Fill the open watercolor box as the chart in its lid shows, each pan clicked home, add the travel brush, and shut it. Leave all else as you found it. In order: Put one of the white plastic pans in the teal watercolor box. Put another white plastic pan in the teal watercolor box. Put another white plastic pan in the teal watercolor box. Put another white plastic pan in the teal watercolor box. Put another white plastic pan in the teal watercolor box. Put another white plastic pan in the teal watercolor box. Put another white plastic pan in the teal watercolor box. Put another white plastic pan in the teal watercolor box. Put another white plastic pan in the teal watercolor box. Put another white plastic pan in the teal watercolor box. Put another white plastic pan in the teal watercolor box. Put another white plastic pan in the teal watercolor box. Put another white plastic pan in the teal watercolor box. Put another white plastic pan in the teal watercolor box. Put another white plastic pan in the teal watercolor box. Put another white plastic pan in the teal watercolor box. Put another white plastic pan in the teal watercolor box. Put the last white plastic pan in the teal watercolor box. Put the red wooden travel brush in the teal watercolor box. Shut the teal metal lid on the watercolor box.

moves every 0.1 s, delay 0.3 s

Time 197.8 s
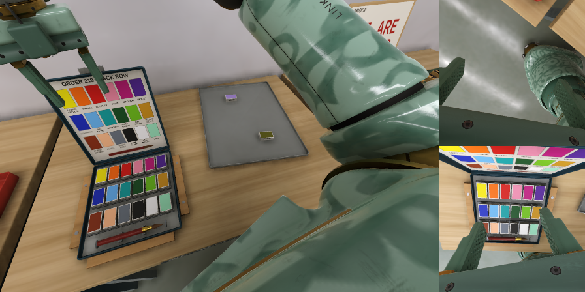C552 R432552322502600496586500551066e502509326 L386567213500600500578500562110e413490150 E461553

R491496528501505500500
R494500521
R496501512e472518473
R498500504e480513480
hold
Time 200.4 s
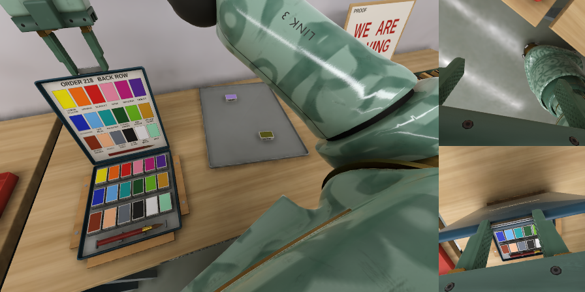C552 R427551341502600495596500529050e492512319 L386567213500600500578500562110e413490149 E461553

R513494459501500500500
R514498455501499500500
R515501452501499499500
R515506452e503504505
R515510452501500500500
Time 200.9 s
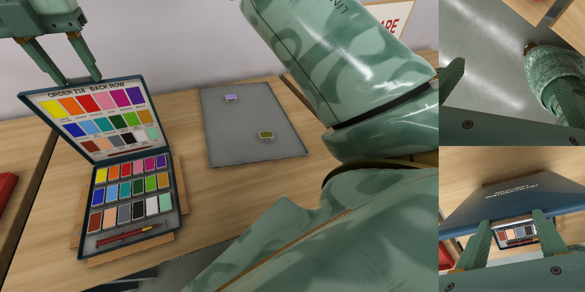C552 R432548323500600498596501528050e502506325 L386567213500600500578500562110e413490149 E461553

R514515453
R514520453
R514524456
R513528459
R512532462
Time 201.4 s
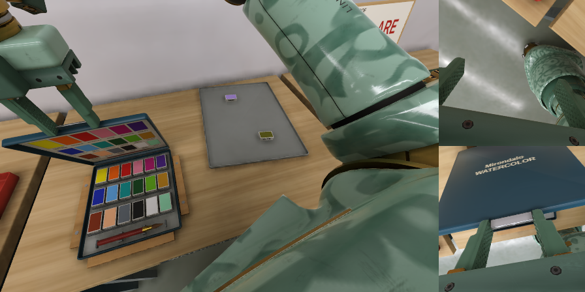C552 R440554297499600501596501528050e505508328 L386567213500600500578500562110e413490150 E461553

R511535464
R510539468
R509541471
R508542476
R506541481
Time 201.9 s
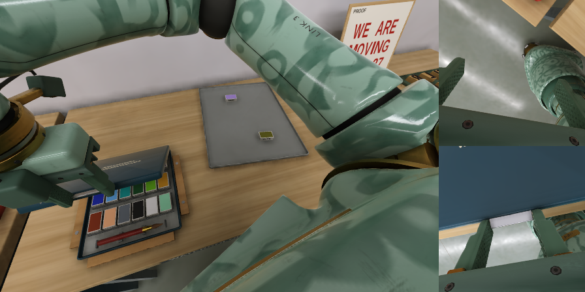C552 R446571276499600500596501529050e498518327 L386567213500600500578500562110e413490150 E461553

R505538485
R504533490
R503528493
R502523495
R502518497
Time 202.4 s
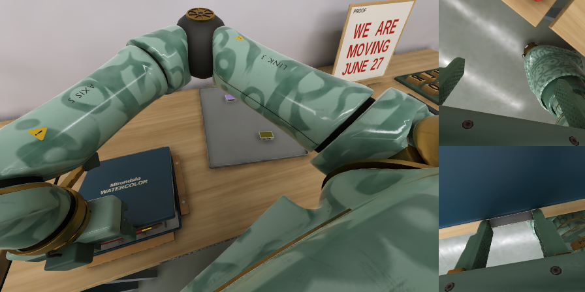C552 R449593265499600500596501529050e490533324 L386567213500600500578500562110e413490150 E461553

R501513498
R501508499500500499500
R501505499
R501503499
R501502499
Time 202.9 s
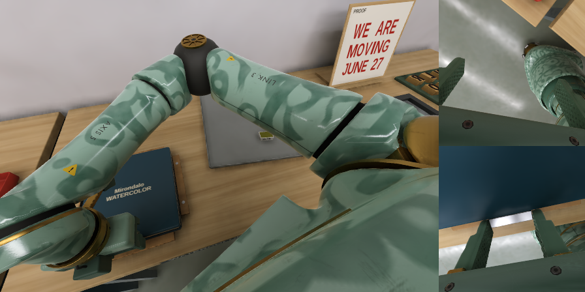C552 R450604263499600500596501529050e489540323 L386567213500600500578500562110e413490150 E461553

R501502499
R501502499
R501501499
R501501499
R501502499
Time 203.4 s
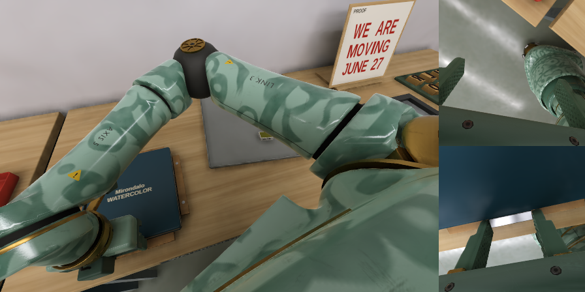C552 R450606263500600500596500529050e488542323 L386567213500600500578500562110e413490149 E461553

hold
R501503499
hold
hold
R500500500500500500500
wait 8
R500500500500500500516
hold
hold
hold
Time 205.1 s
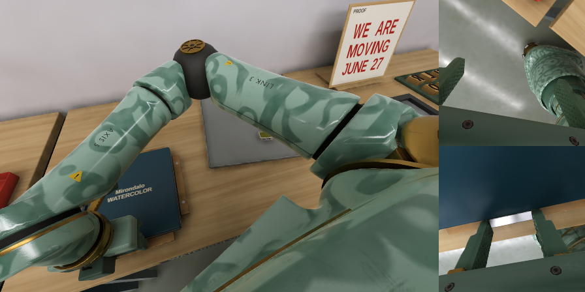C552 R450607263500600500596500529050e488542323 L386567213500600500578500562110e413490150 E461553

R501496499
R501489499
R502480502
R505469506500500499500
R511464512499500499540
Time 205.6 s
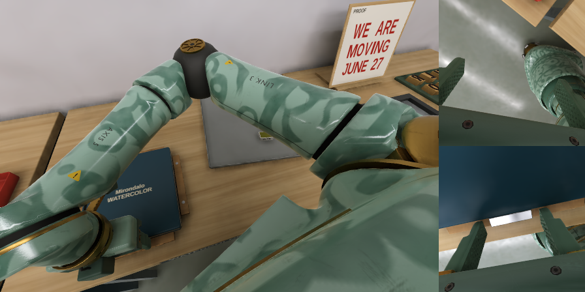C552 R450605263500600500596500529066e488542323 L386567213500600500578500562110e413490150 E461553

R519467522499500500540
R526474531500500500540
R531482536500500499511
R531488537
R530490535
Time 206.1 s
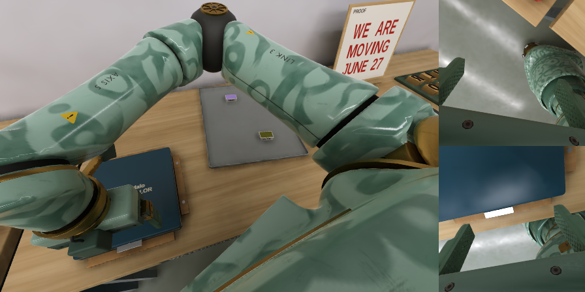C552 R456589271499600500596501529107e495532329 L386567213500600500578499562110e413490150 E461553

R527492532
R523493527
R518495521
R513496515
R508498509
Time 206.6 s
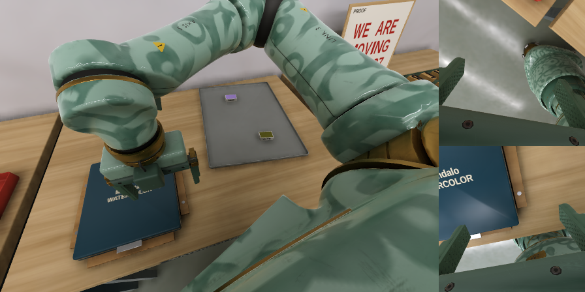C552 R472583289500600499596500529110e518527342 L386567213500600500578500562110e413490149 E461553

R503499503
hold
hold
R501500500
hold
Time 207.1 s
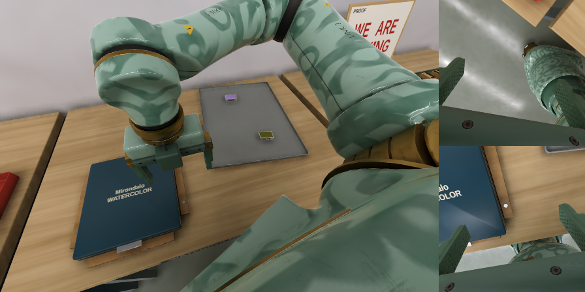C552 R477581295500600500596500529110e529526345 L386567213500600500578500562110e413490150 E461553

hold
hold
hold
hold
hold
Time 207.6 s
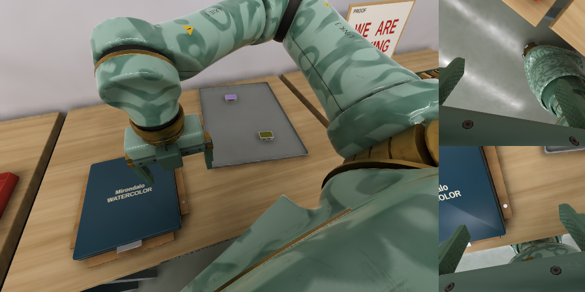C552 R477581295500600500596500529110e529526345 L386567213500600500578500562110e413490150 E461553

hold
hold
hold
hold
R500499500
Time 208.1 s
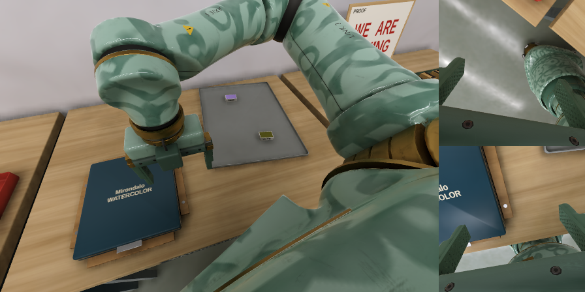C552 R477581295500600500596500529110e529526345 L386567213500600500578500562110e413490150 E461553

done
